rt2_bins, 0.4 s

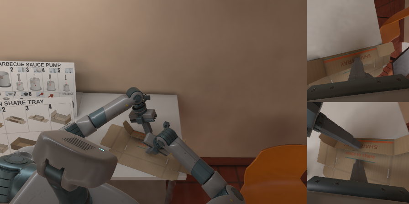R 566 9 17, 20 37 -91, 4 -93 -37, 0. L 634 21 33, -15 -42 -89, 10 -91 41, 0. Camera -116 -219 1165, 64 21 -74, 36 -93 5

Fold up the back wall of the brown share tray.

0 106 130 150 111 141 118 255 129 128 127 128 128 128 255
